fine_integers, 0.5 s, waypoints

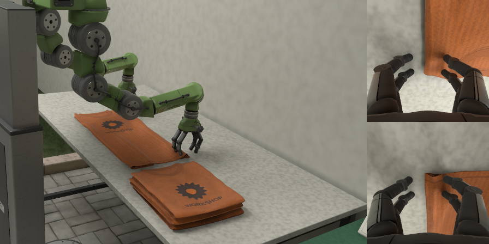R 525 -239 29, -5 0 -100, -99 10 5, 61, tips 19 -38 146, 18 39 146, -18 39 147, -18 -39 147. L 592 350 30, -5 1 -100, -99 11 5, 61, tips 19 38 147, 18 -39 147, -18 -39 147, -18 39 147. Base. Camera -629 -1525 775, 62 71 -34, 77 -63 8
52462,-23902,2875,20828,-23013,-611,6103,1863,-3828,14645,1842,3874,14643,-1842,3896,14687,-1842,-3874,14661,59151,34998,3047,20771,-23156,-611,6096,1850,3838,14679,1842,-3858,14660,-1842,-3851,14678,-1842,3868,14673,0,0,0

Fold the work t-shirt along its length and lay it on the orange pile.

55884,-24269,3944,21385,-23617,871,6066,1868,-3815,14652,1842,3842,14655,-1842,3820,14716,-1842,-3840,14674,62625,34613,4102,21309,-23713,788,6055,1856,3818,14689,1842,-3826,14672,-1842,-3819,14690,-1842,3840,14687,-3,-1,0
